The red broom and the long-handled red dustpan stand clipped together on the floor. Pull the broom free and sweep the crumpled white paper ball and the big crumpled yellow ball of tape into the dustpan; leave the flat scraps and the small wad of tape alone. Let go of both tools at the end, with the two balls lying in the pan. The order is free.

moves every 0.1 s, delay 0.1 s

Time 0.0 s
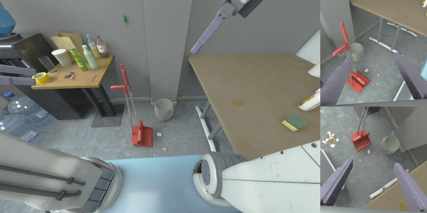C549 R531529336468587538553483583080e545501244 L413541311567551554568487428080e440501257

hold
R495504503 L501503504501501502500
R488510509500499502500 L501509511502502504500
R477520517500497503500 L503518521504504507500
R467528525500496505500 L504527531506506511500
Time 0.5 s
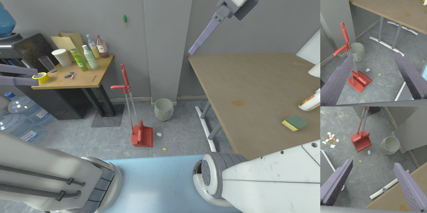C549 R529531338467587538553484583080e545501245 L413543313566552554567490427080e441501257

R459535531499495506500 L505534538508507514500
R455539534499494506500 L505539544509508516500
R453541535499494506500 L505540546510509517500
R452541536500494507500 L505541547510509517500
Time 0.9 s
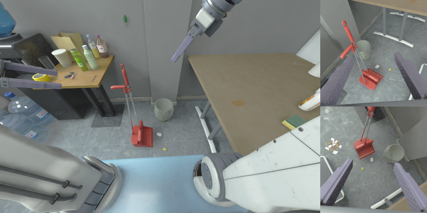C549 R516542347460585535549488586080e546501252 L414554325563557553561506421080e440502260

R452541536500494507500 L506541547510509518500
R452541536500494507500 L506541547510508518500
R452541536500494507500 L505541548510508518500
R452541536500494507500 L505541548510509517500
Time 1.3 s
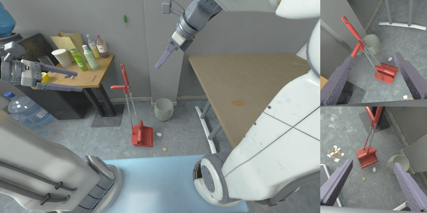C549 R500555359452582531544491590080e545500265 L416567341556563554549526417080e437503265

R452541536500494507500 L505541548510509517500
R452541536500495507500 L506541547510509517500
R452541536500495507500 L506541547510508517500
R452541535500495507500 L506541547509508516500
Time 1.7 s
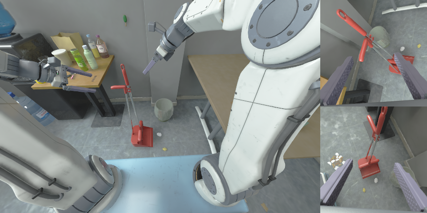C549 R485569370444578527538495592080e540504282 L418581356549567555534544417080e433505273

R452542534500495506500 L507541547508507515500
R452542533500495506500 L508541547508507515500
R453542532500495506500 L509540545508507514500
R454541530500495506500 L510538542507506513500
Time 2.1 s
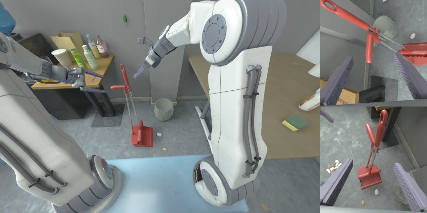C549 R469583381438575523533498594080e533512298 L420594372542570558518556419080e430510284

R459537526500496505500 L509533536506505510500
R467530521 L507526529505503508500
R478520514500499502500 L504517519503502505500
L502509510
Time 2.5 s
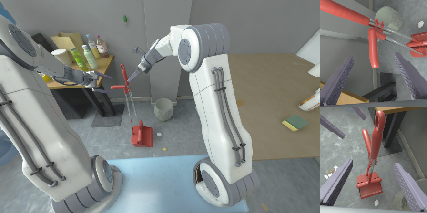C549 R456595390433572520529500596080e525523312 L423605383538571560506562422080e429515294

R496503503
hold
hold
R499501500 L501501501
R494508502 L504507506
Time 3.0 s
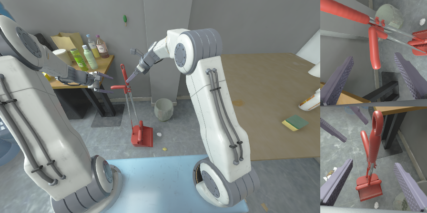C549 R454596391433571520529500596080e523526314 L423607385537571560505563423080e429517296

R486516504 L508515512
R477526507 L513525520
R471531508501500501464 L517531525500501500464
R471531508 L517531526
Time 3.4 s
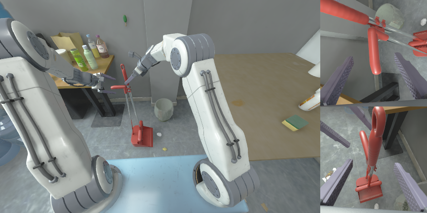C549 R449601392433571520529500596080e521529316 L426612389537571560505563422080e429519300

R476526507 L514526522
R484516505500500500500 L508516514
L504508507
hold
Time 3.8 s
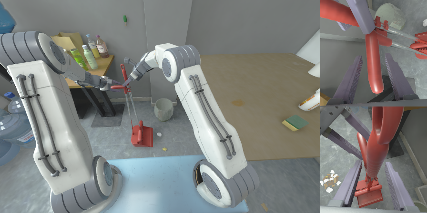C549 R442609394432571520529500596044e516537320 L430620396537571560504563422044e429526308

R500499500500500500460 L501501500501500500460
R500499500500500500460 L500500500500500500460
R500500500500500500480 L500500499500500500460
L500499500500500500490
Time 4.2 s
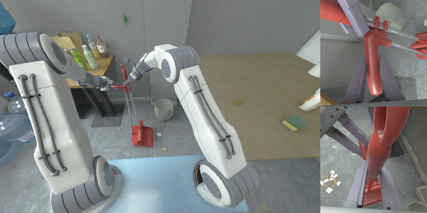C549 R441610395432571520529500596021e515538321 L430620396537571560505563423022e429526308

L500499500500500500490
L500499500500500500490
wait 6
L500498499
hold
hold
R508500500
R516500501
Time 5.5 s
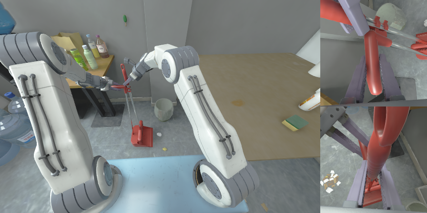C549 R441610395432571520529500596021e515538321 L430620396537571560505563423022e429526308

R525500501
R534500502
R547501503
R557500501500501498500 L496498499
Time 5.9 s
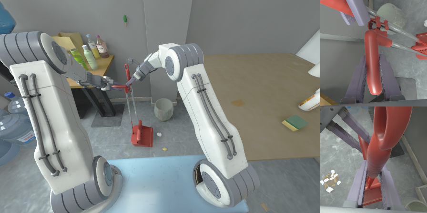C549 R449610395431570520529501596021e518536321 L431620396537571560505563423022e430526308

R560500493500503499500 L500492500
R565504487500505501500 L500486501500501500500
R568507480499507499500 L501484504501504499500
R568508476499508498500 L501488507501508499500
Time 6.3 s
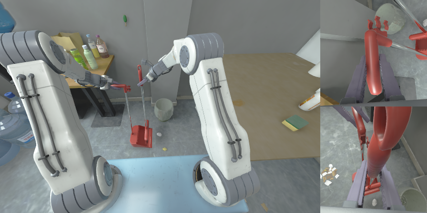C549 R468611393432570523532499595021e527529319 L430618396538571559504562422022e429525307

R567509474499509498500 L501493510502511499500
R567509474499509499500 L502497510502512500500
R567509474499509499500 L502498510501512500500
R567510474498508499500 L502499510501511500500
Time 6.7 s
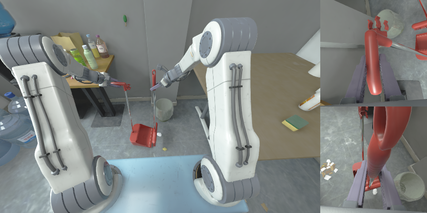C549 R490614385436570530542499591021e537521312 L431616399545571555495563423022e428528309

R567510473499508498500 L502501510500511500500
R567510474499508499500 L502505509501510499500
R566514475499508499500 L501510507502508499500
R563521477498507499500 L500514504
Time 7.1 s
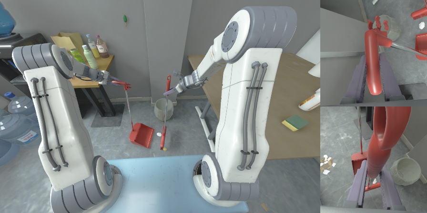C549 R512617377440571536550499587021e547516307 L432617403551571549485563424022e426534313

R555528481 L500512501500501500500
R546532486 L500507500498500501500
R535530490 L501503499
R524524493
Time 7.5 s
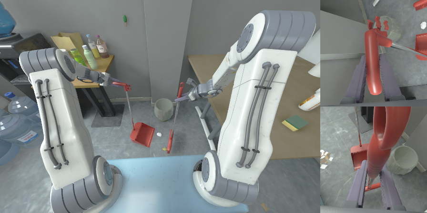C549 R530626372442572539554499584021e557517308 L432620403553570549485564425022e424537316

R514514496
R507506498
hold
hold
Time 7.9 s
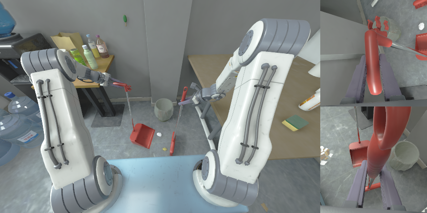C549 R535631370442572538554500584021e561521311 L432620403553570547484563424022e425538316

hold
hold
hold
hold
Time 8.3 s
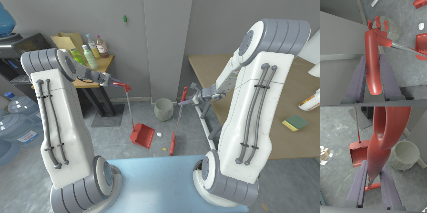C549 R535631370442572538554500584021e562521311 L432620403553570547484563424022e425538316

hold
hold
R500498500
hold
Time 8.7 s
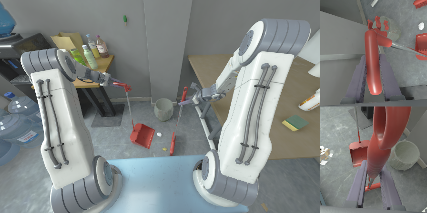C549 R535631370442572537554500584021e562521311 L432620403553570547484563424022e425538316

L499499500501500501500
hold
hold
R492503502
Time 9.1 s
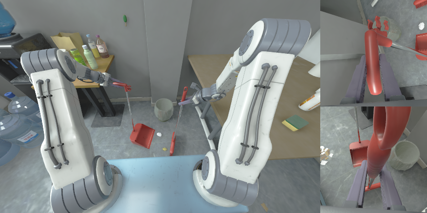C549 R535631370442572537554500584021e562521311 L432620403553570548484563424022e425538316

R482507504
R468511507500500499500
R457511511
R449507517
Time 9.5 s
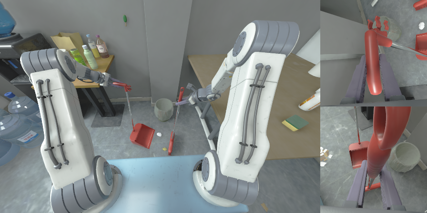C549 R529633372443572538554499584021e559522313 L432620403553570548484563424022e425537316

R444504522499501500500
R443500526
R442499528
R442498528
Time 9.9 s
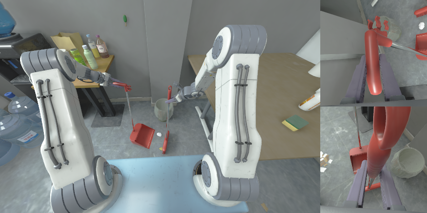C549 R511635379443574537555500584021e548524317 L432620403553570548484563424022e425537316

R441498526
R439498521
R438498517
R437495515
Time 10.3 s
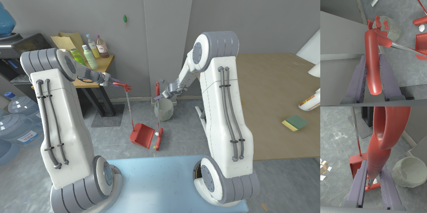C549 R491635387444574537555500584021e536528320 L432620403553570548484563424022e425537316

R438493514
R440491513
R445491513
R454492512
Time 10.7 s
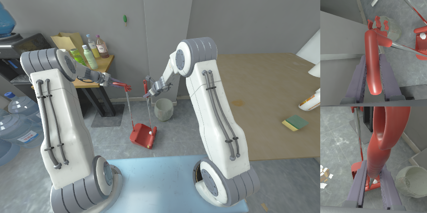C549 R471633391444574537555500584021e525532320 L432620403553570548484563424022e425537316

R467495509
R485496504
R502497500 L500500500501501501500
R518497496
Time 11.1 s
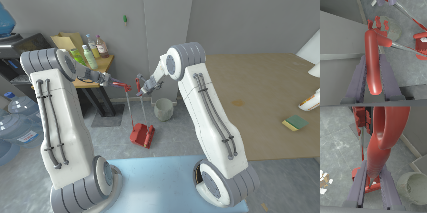C549 R461632393444574538555499584021e519535320 L432620403553570548484563424022e425537316

R528498494
R533499492
R534499492
R529499492
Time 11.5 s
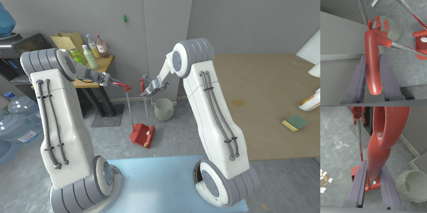C549 R470632392443572538555499583021e523532320 L432620403553570548484564425022e425538316

R523500494
R514499496
hold
hold
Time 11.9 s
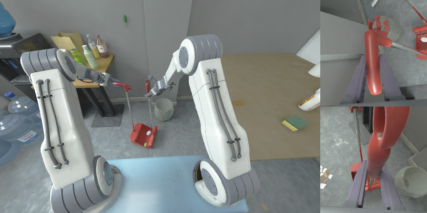C549 R477632390443573538555499584021e527530319 L432620403553570548484564425022e424538316

hold
hold
hold
hold
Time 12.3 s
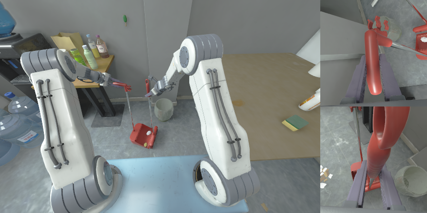C549 R477631390443573538555499584021e528530319 L432620403553570548484564425022e424538316

R501501498
R501501499
hold
hold
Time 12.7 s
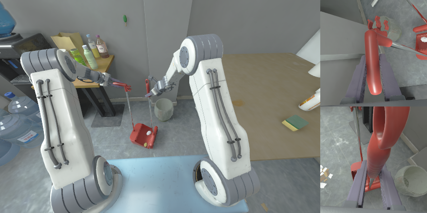C549 R477632390443573538555499584021e527530319 L432620403553570548484564425022e424538316

hold
hold
hold
hold
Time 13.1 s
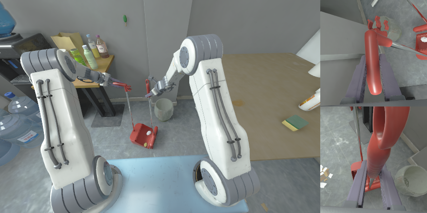C549 R477632390443573538555499584021e528530319 L432620403553570548484564425022e424538316

R499504499499501500500 L500500501
R496507501500502500500 L499500502
R491509504 L499500503
R487512504500501499500 L499499503
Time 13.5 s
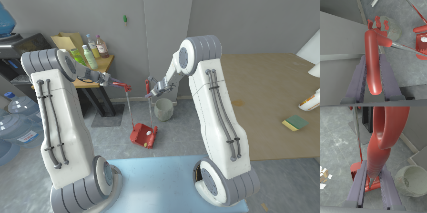C549 R476633390443572539556499583021e527531320 L431620404553570548484564425022e424538316

R478510504498500496500 L499499503
R470507507498500495500 L499499503500500500500
R463502510500500495500
R461503512500501495500
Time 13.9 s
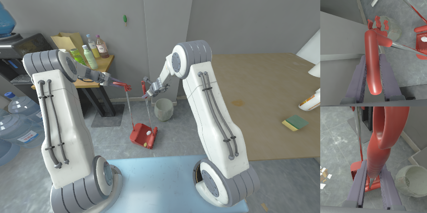C549 R469637392447576538556498583021e523534321 L431620404553570547483564425022e424539317

R460503512500500495500
R461504512500500495500
R467504510500500496500
R473503509500500497500
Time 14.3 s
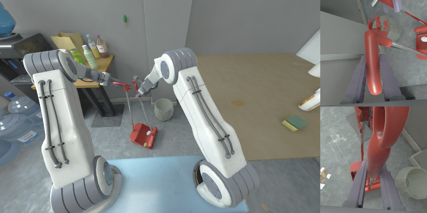C549 R457638395452580537556496583021e514539321 L431620405553570547483563425022e424539317

R479502507500500498500
R483502506500500499500
R489501504
hold
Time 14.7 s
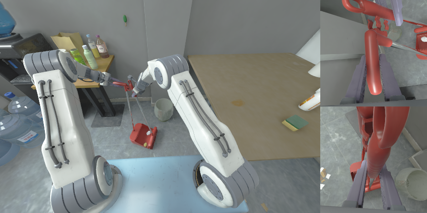C549 R450639397455582536556494583021e510544322 L431620405553570547483563425022e424539317

hold
hold
hold
hold
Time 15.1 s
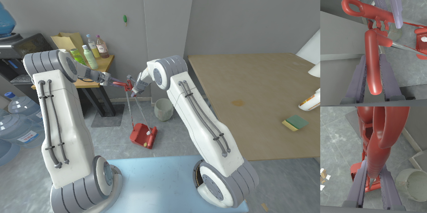C549 R449639397455582536556495583021e509545322 L431620405553570547483563425022e424539317

hold
hold
hold
R499500501501500500535 L501500500500500500534
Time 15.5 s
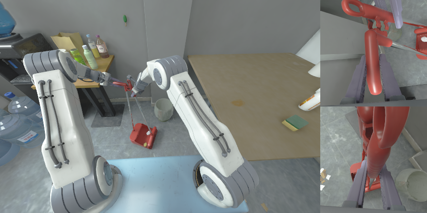C549 R449639397455582536556495582021e509545322 L431620405553570547483563425022e424539317

hold
hold
R500500500500500500500 L500500500
hold
R503494497 L496495497
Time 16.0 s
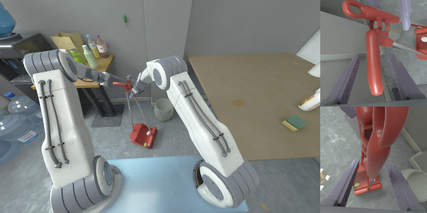C549 R449639397455581537556494582056e509545322 L431620405553570548483564425056e424539317

R508486494 L491489492
R516472488 L482477485
R523462483 L475468478
R531454480 L467461474
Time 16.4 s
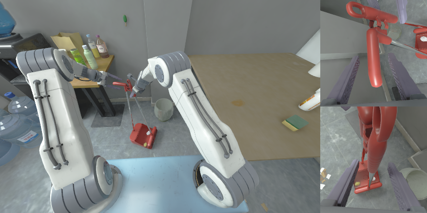C549 R452634395455581537556494582056e510541320 L428616402553570548483564425056e423537315

R537451478500500500524 L461458471499500499524
R542452479 L458459471
R542455480 L459460473
R537462483 L465466477500500500500
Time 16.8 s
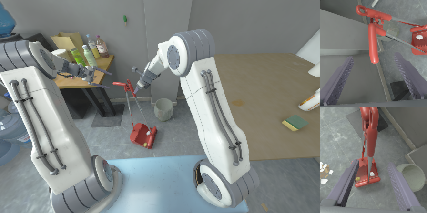C549 R464618388455581537556494582056e519526312 L416603393553570547484563424080e419530307

R529471486 L472474482
R518482491 L482483488
R509491495 L490492494
hold
